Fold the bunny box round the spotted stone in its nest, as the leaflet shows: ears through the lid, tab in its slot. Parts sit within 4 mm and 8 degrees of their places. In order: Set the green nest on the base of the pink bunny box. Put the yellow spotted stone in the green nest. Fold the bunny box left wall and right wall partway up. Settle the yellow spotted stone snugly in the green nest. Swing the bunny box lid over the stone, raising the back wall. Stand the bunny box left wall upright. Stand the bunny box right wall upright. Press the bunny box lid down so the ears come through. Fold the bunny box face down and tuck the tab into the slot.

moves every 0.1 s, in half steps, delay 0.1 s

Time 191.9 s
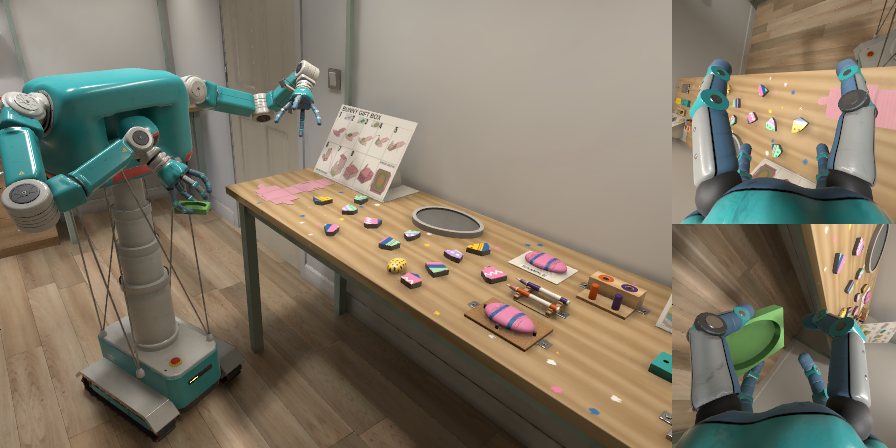C526 R410620544568573504556452432070t500451623i534500622m500534622r455500623e334602485 L468586640491564424401499511126t500573623i573500623m500427623r427500623e424591717

R502498501t500510499i494500498m500494498r515497498 B499495582
Rt500508500i499500500m500499500r512497499 B499497583
Rt500506500i504500501m500504501r508497499 L499498502 B499499580
Rt500504500i507500502m500507502r506498500 B500502578
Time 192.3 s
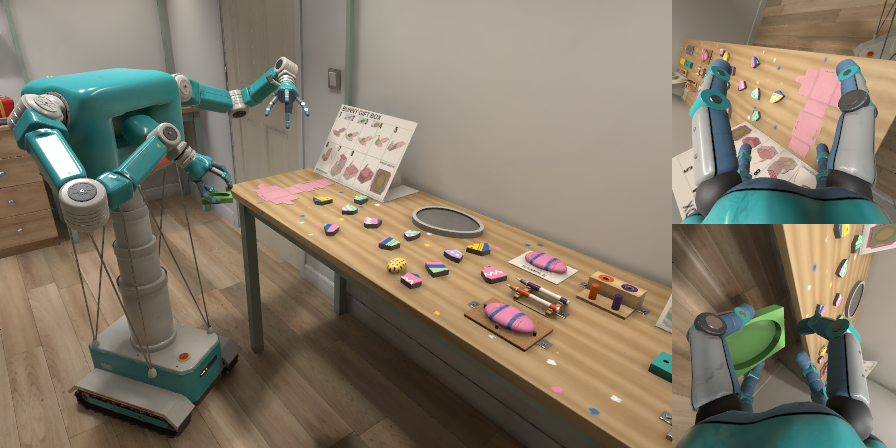C526 R421620564565573520570452448063t500451623i528500621m500528621r456500623e363602488 L455586670509564424401499487126t500573623i573500623m500427623r427500623e394591735

Rt500504500i507500501m500507501r505498500 L500498500 B501504575
Ri504500501m500504501r506498500 B501506571
Rt500507500i499500500m500499500r510498499 B501508567
Rt500510500i493500499m500493499r515497498 B501510560
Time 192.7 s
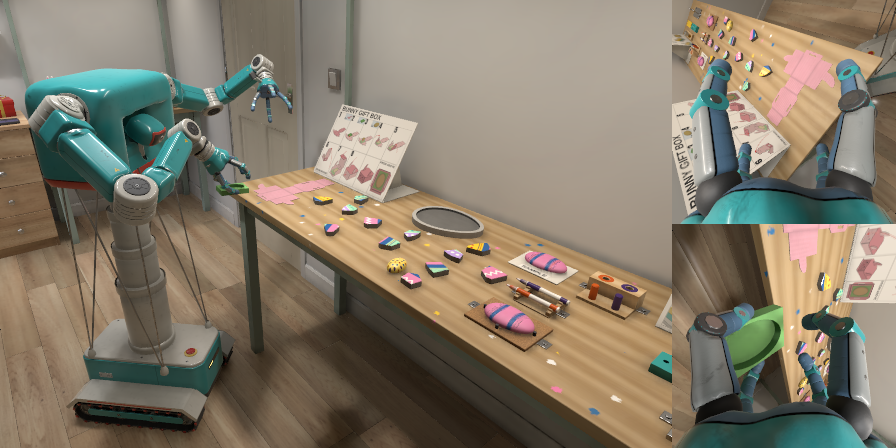C526 R428620584559573534580452464070t500451623i534500622m500534622r455500623e387602497 L438586695526564428406499466126t500573623i573500623m500427623r427500623e364591745

Rt500512499i492500498m500492498r516497497 B501513551
R500498500t500510499r515497497 L503498499 B501514543
Rt500508500i500500499m500500499r512497499 B500516534
Rt500506500i505500501m500505501r508497499 B499517525
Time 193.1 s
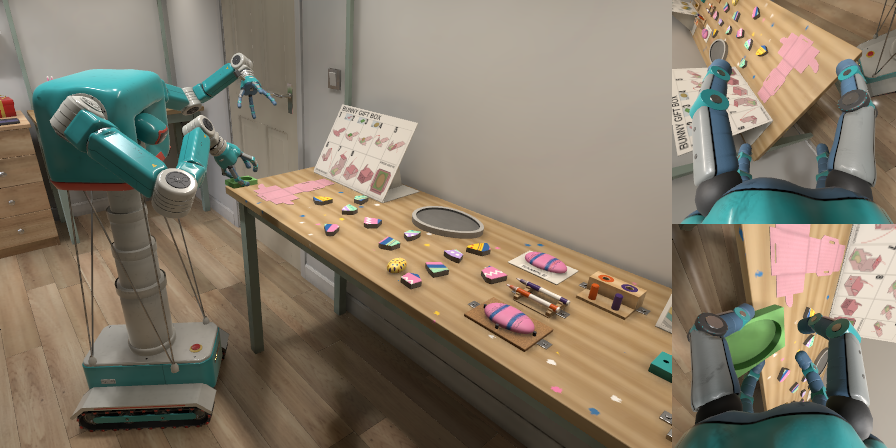C526 R431620600553573543585452478063t500451623i528500621m500528621r457500623e405602508 L422586711537564433413499451126t500573623i573500623m500427623r427500623e341591748

Rt500505500i507500502m500507502r505497500 B499518519
Rt500504500i506500502m500506502r505498500 B499519513
Rt500505500i503500501m500503501r507498500
Rt500508499i498500499m500498499r511497498 L499496497
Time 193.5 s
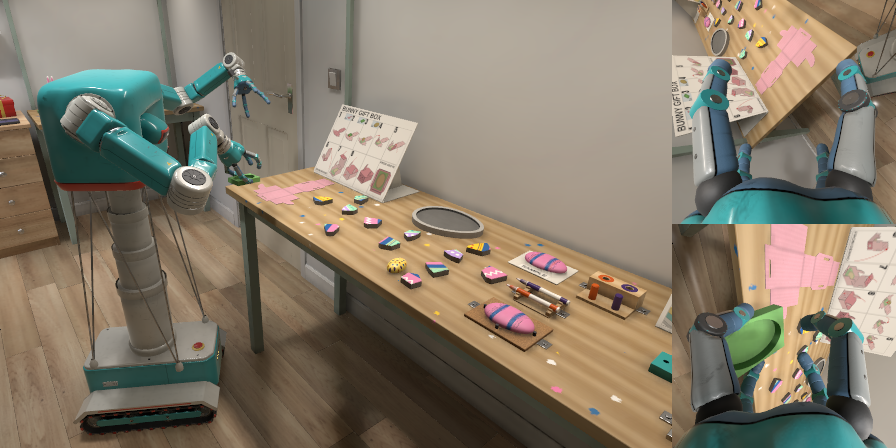C526 R432620605550573546586452483069t500451623i533500622m500533622r455500623e411602512 L417586716541564435416499446126t500573623i573500623m500427623r427500623e334591748

R497496498t500510499i495500498m500495498r513497498
Rr513497498 L500498500
Rt500508500r512497499
R500498500t500507500i501500501m500501501r510497499
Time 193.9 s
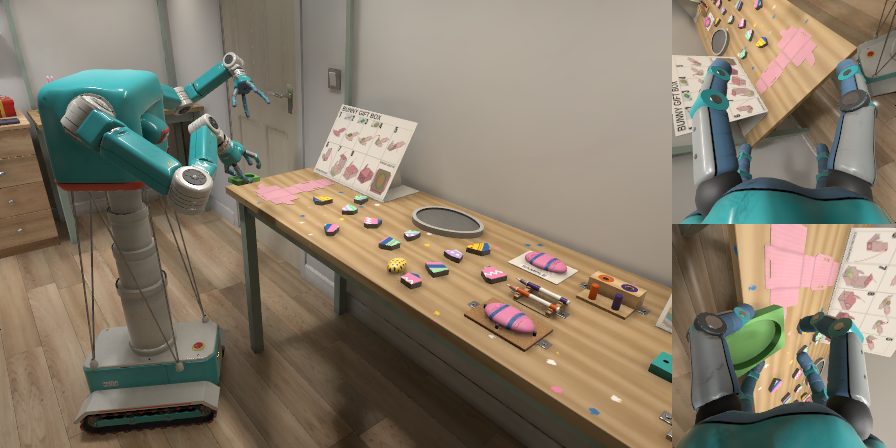C526 R432620605550573546586452483066t500451623i530500621m500530621r456500623e411602512 L417586716541564435416499446126t500573623i573500623m500427623r427500623e334591748

Rt500506500i503500501m500503501r508497499
Rt500506500r507497499
Ri503500501m500503501r507497500
Ri501500500m500501500r508497499
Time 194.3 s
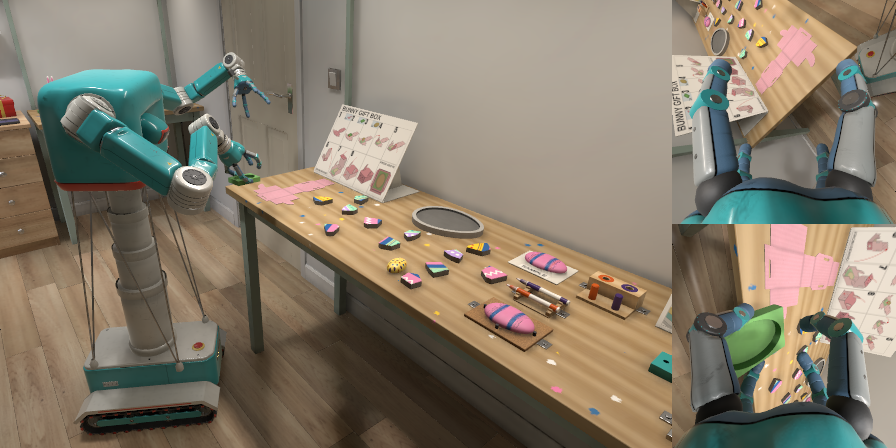C526 R432620605550573546586452483067t500451623i532500622m500532622r456500623e411602512 L417586716541564435416499446126t500573623i573500623m500427623r427500623e334591748

R502498508t500507500i499500500m500499500r510497499 B500500500
R512502526t500508499i497500499m500497499r511497498
R523508550501502498500t500508500r511497499
R532512570500504496500r511497499
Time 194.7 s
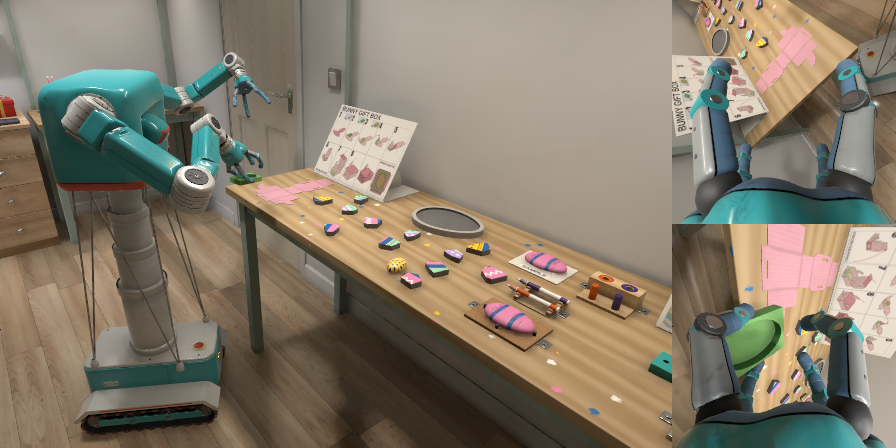C526 R434620608550573547586452483067t500451623i532500622m500532622r456500623e413602514 L418586716541564435416499446126t500573623i573500623m500427623r427500623e335591748

R535516584500504496500t500507500i501500500m500501500r509497499
R540522587502504497500t500506500r508497500
R541526585503506495500i502500501m500502501r508497500e503502578
R539532581503506495500r508497500e500502575
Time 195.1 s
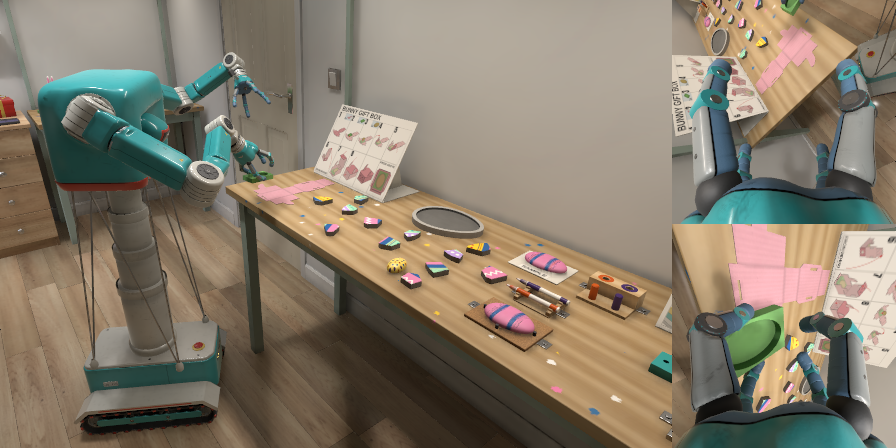C526 R442624625553572545584450480067t500451623i531500621m500531621r456500623e414604530 L417586716541564435416499446126t500573623i573500623m500427623r427500623e334591748

R535542572504506493500t500507500i499500500m500499500r510497499e490510567
R530556557503506492500r511497499e484518556
R520552536502506494500r510497499e482520536
R508538517r510497499e487516518
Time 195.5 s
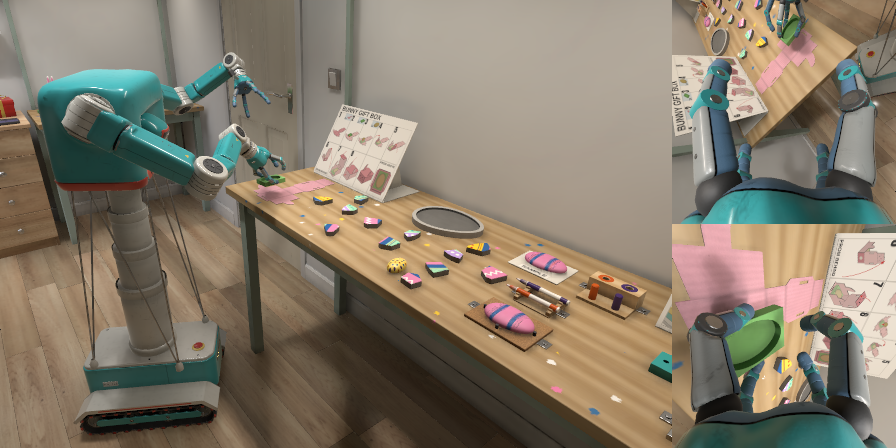C526 R449634640559568544581447475067t500451623i531500622m500531622r455500623e412606545 L417586716541564435416499446126t500573623i573500623m500427623r427500623e334591748

R501520506i501500500m500501500r509497499
R498508499r509497499
Rt500506500r508497499
Rr509497499
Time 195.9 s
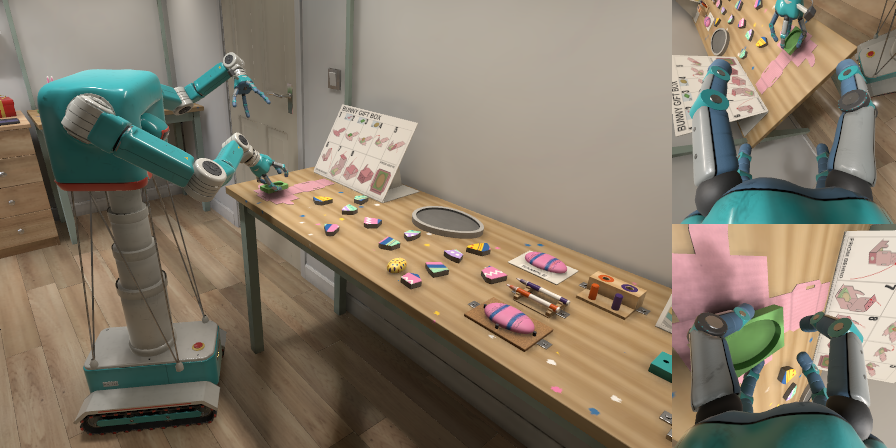C526 R451640643560567543580446474067t500451623i531500622m500531622r455500623e410608548 L417586716541564435416499446126t500573623i573500623m500427623r427500623e334591748

Rt500507500r510497499
R500498500i499500500m500499500r510497499
R503502499500502500500t500508500r510497499
R504504498r510497499
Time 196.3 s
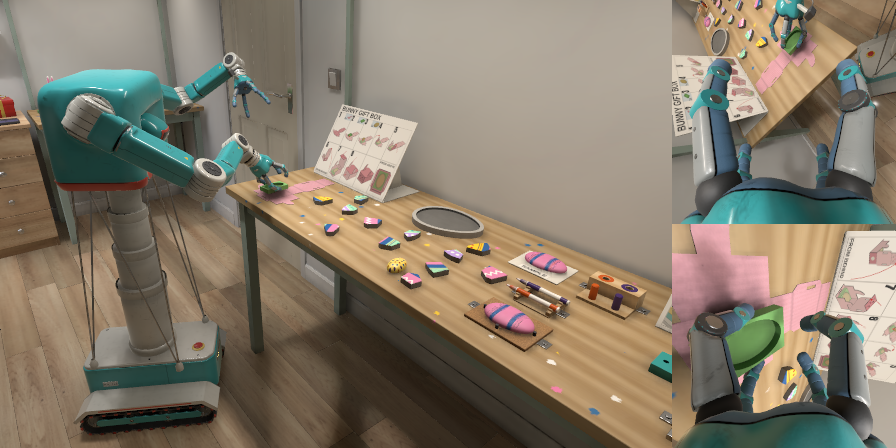C526 R451640643560567543580446474067t500451623i532500622m500532622r456500623e410608548 L417586716541564435416499446126t500573623i573500623m500427623r427500623e334591748

R502506497502502501500r510496499
R502506497t500507500r510497499
R504506498500502500500i501500500m500501500r509497498
R504506498t500506499r509497498
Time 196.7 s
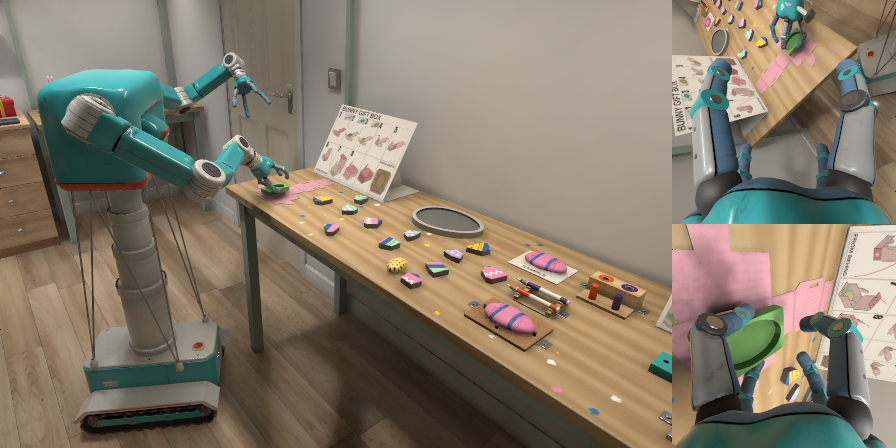C526 R452642642560567543580446472066t500451623i531500622m500531622r456500623e410609548 L417586716541564435416499446126t500573623i573500623m500427623r427500623e334591748

R500506500r508497499
R498508499r509497499
R497508501r509497499
R498508499r509497499
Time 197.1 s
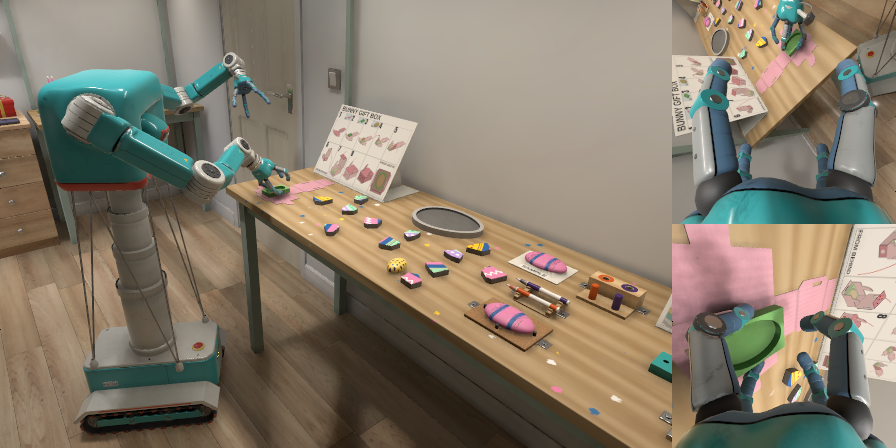C526 R452644642561567543579446472067t500451623i532500622m500532622r456500623e409610548 L417586716541564435416499446126t500573623i573500623m500427623r427500623e334591748

R498498499t500506500i501500500m500501500r508497499
Rr508497499
R500496500r508497499
Rr508497499
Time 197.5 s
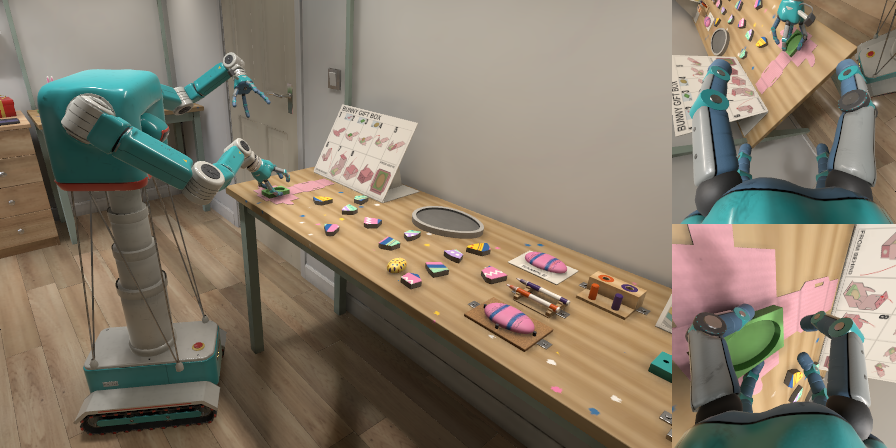C526 R452644642560567543580446472067t500451623i532500622m500532622r455500623e409610548 L417586716541564435416499446126t500573623i573500623m500427623r427500623e334591748

Rr508497499
Rr508497499
Rt500505500r508497500
Rt500503500r504499500
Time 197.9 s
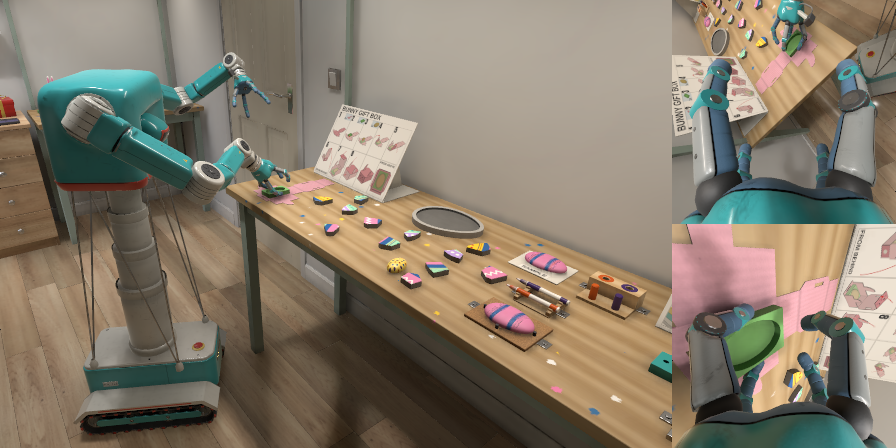C526 R452644642560567543580446472068t500451623i533500622m500533622r455500623e409610548 L417586716541564435416499446126t500573623i573500623m500427623r427500623e334591748

R500496500t500499500r499500500
R502494501t500498500i502500500m500502500r499500500
R502494501t500497500i503500500m500503500r498500500
R501494503t500497500i505500500m500505500r497500500
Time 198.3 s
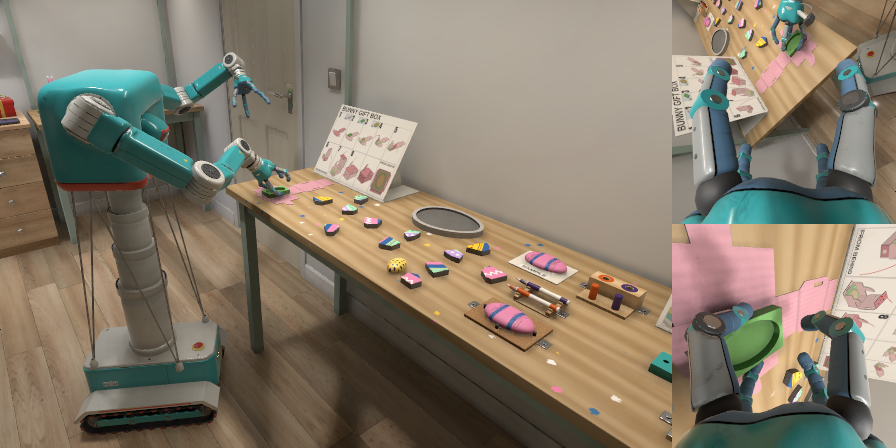C526 R453644642561567543579446472070t500449623i533500622m500533622r453500623e409610548 L417586716541564435416499446126t500573623i573500623m500427623r427500623e334591748

R501494503t500493500i513500501m500513501r493500500
R502488501t500495500i516500501m500516501
R498482499t500499500r497500500
R495470497499500502500t500503500i508500500m500508500
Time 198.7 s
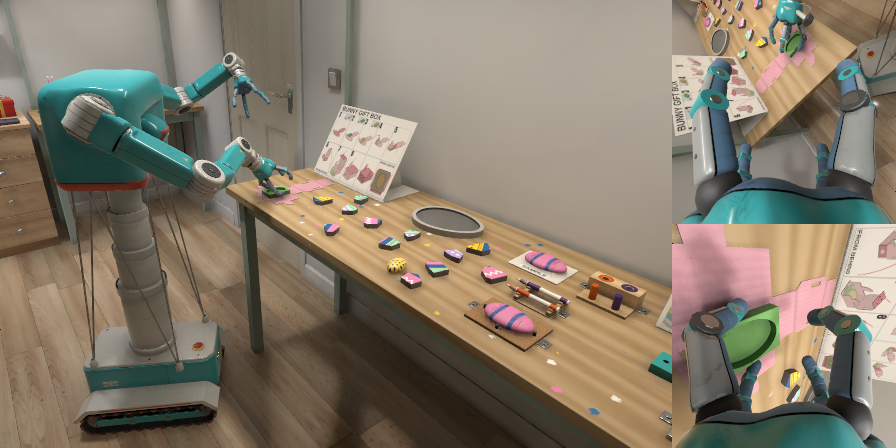C526 R453643643561567543580446472087t500443623i544500623m500544623r448500623e409609548 L417586716541564435416499446126t500573623i573500623m500427623r427500623e334591748

R494456494t500505500
R488444481499496502500
R480436461498492503500e521478459
R468438442497492505500e520478442
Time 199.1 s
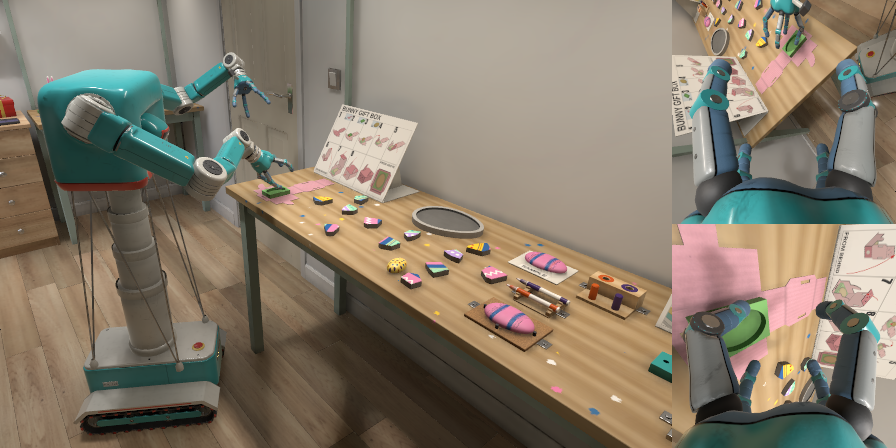C526 R452635641559568543580447473091t500447623i551500623m500551623r447500623e412607546 L417586716541564435416499446126t500573623i573500623m500427623r427500623e334591748

R461450428497494505500
R458462421498494506500
R455468417498494506500
R454474416498496503500
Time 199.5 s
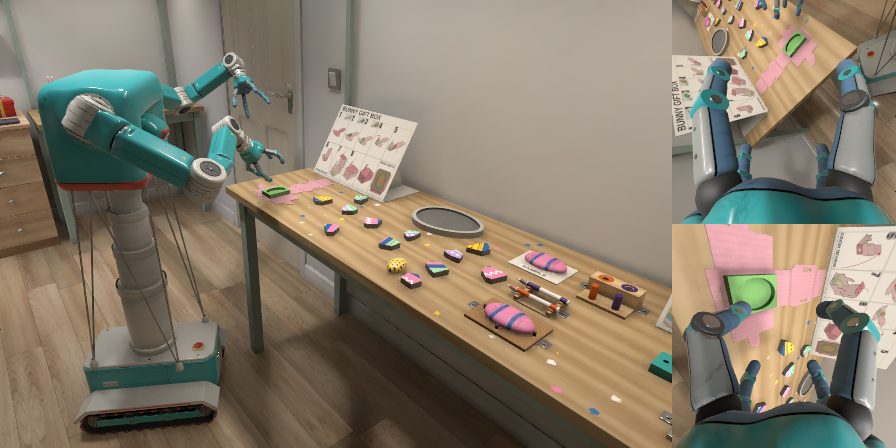C526 R444624626554571545584450479090t500448623i551500623m500551623r447500623e414604532 L417586716541564435416499446126t500573623i573500623m500427623r427500623e334591748

R454478416498496503500e488494421
R459482427499496502500e488490429
R467486444499498502500
R480492468499498502500
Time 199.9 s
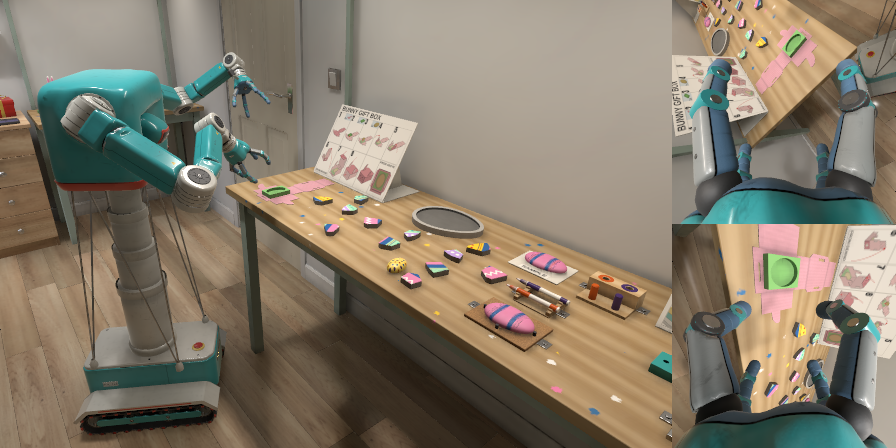C526 R434619608551573546586451482090t500448623i551500623m500551623r447500623e412603515 L417586716541564435416499446126t500573623i573500623m500427623r427500623e334591748

R491496487
hold
hold
B500500499
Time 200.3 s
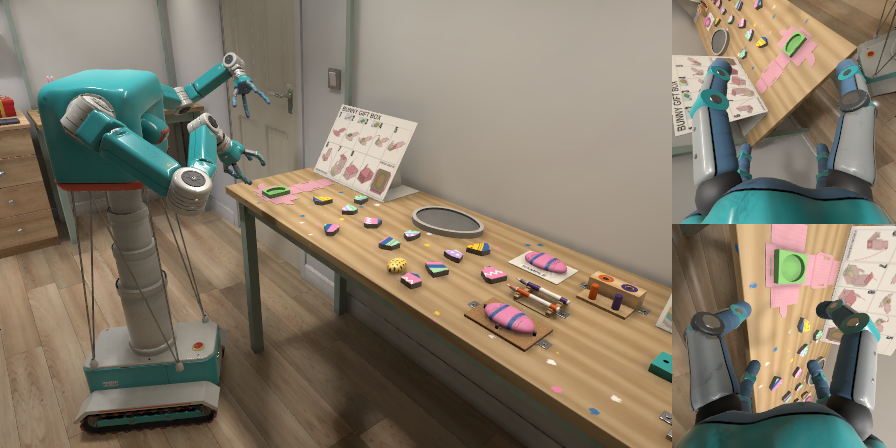C526 R432619604550573546586452483090t500448623i551500623m500551623r447500623e411603511 L417586716541564435416499446126t500573623i573500623m500427623r427500623e334591748

B500500494
B500500484
B500500471
L499496497 B500499459
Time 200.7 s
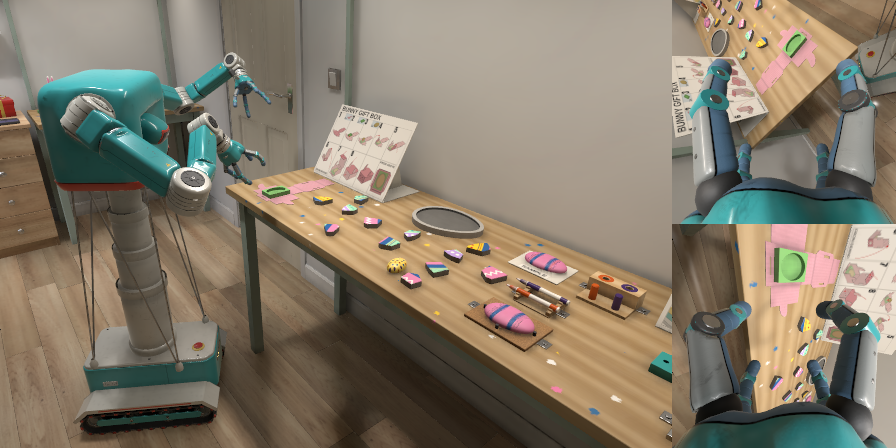C526 R432619603551573545586452482090t500448623i551500623m500551623r447500623e410603510 L419586715540564435415499447126t500573623i573500623m500427623r427500623e336591748

R499498497 B500498451
B500497443
B500496436
L500498500 B500494431
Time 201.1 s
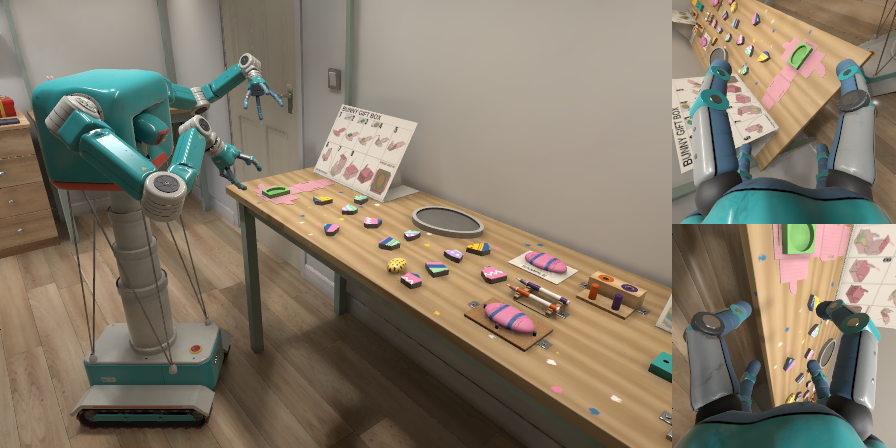C526 R431619589556573538583452470090t500448623i551500623m500551623r447500623e396603501 L433586702531564430409499459126t500573623i573500623m500427623r427500623e356591746

R499498497500502500500 B500492426
R499498497 L501498498 B500490423
B500488422
B501486422
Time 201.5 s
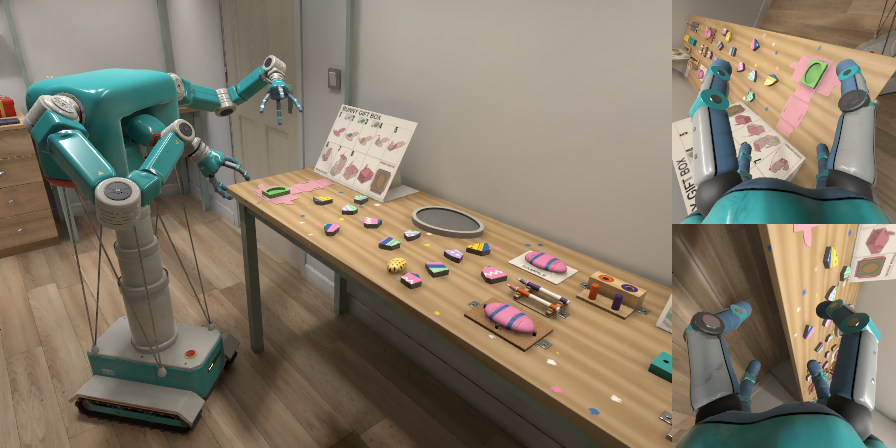C526 R426619569563573524574452453090t500448623i551500623m500551623r447500623e373603490 L452586679515564425402499480126t500573623i573500623m500427623r427500623e387591739

B501484425
L499498497 B500482431
B499479437
L499498502 B499476440
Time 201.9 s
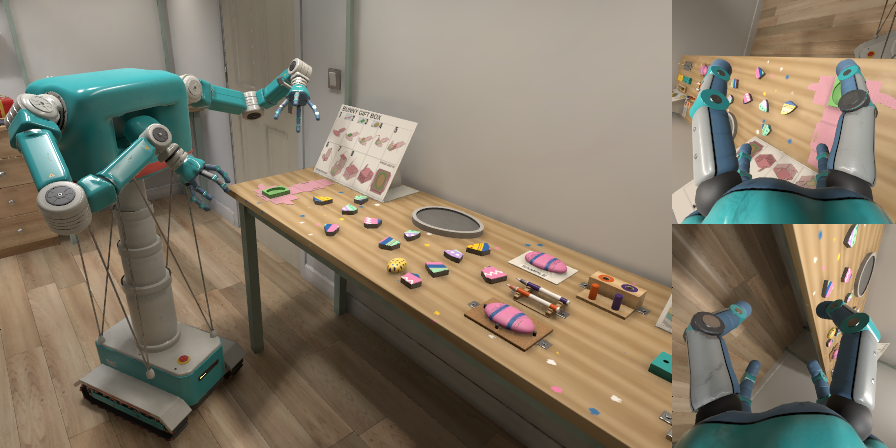C526 R416619549567573509561452437090t500448623i551500623m500551623r447500623e347603484 L468586649497564423400499503126t500573623i573500623m500427623r427500623e418591722

B499474444
B498473453
B498471463
B497469469
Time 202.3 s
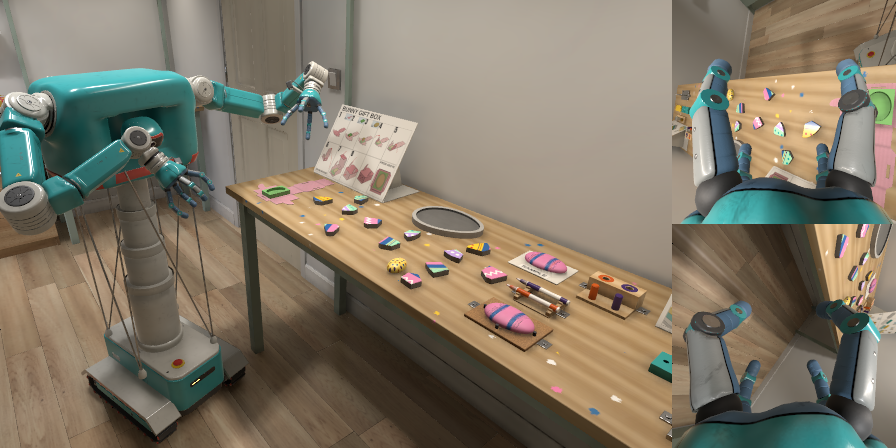C526 R408619535568573497549452427090t500448623i551500623m500551623r447500623e328603484 L476586625484564425402499520126t500573623i573500623m500427623r427500623e439591706

L497498501 B497468481
R502498501500498500500 B497467488
L497496505 B499466495
B506466501
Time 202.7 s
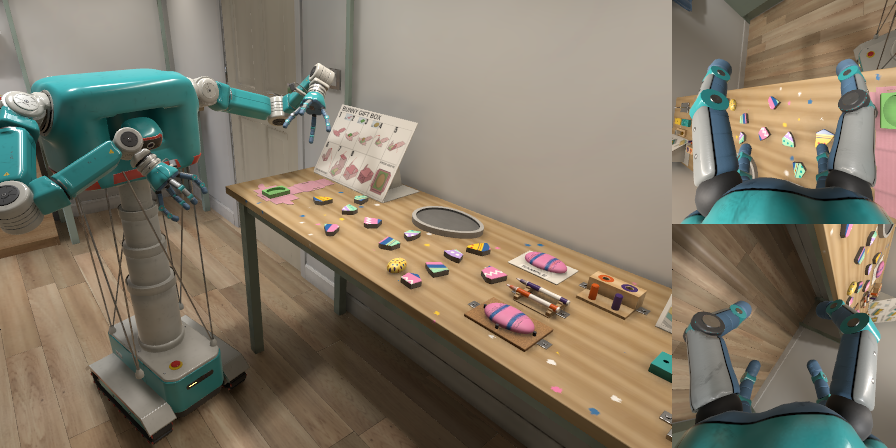C526 R404619531568573493544452424090t500448623i551500623m500551623r447500623e321603484 L478586616479564426404499527126t500573623i573500623m500427623r427500623e446591699

B517466509
R505500496 B527466518
L506502499 B535467521
B542468521
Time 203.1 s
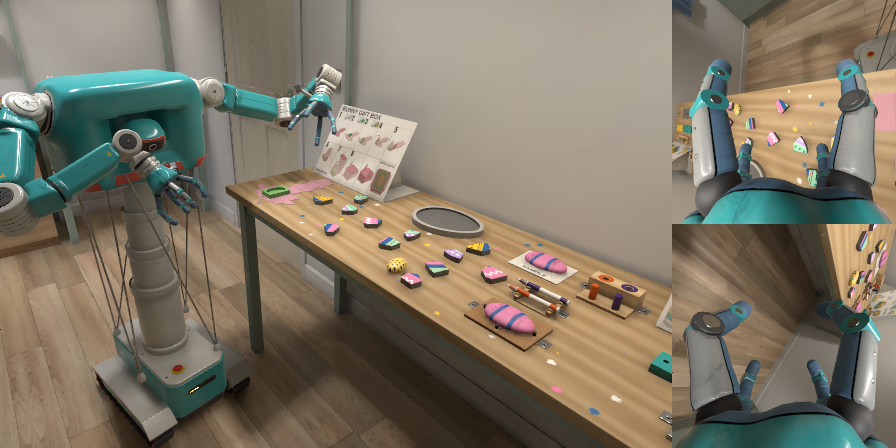C526 R408619522567573491542452423090t500448623i551500623m500551623r447500623e323603479 L484586605477564427405499530126t500573623i573500623m500427623r427500623e456591689

B550469522
B556470522
R503500499 B560471522
B564473522
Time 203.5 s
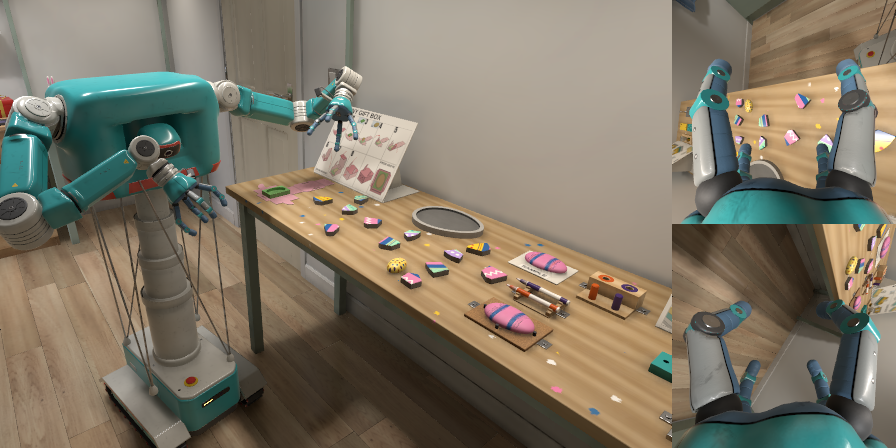C526 R424619507567573491542452423090t500448623i551500623m500551623r447500623e340603464 L501586590476564427405499530126t500573623i573500623m500427623r427500623e473591674

B564474522
B564475522
B563476523
L499496502 B560477523
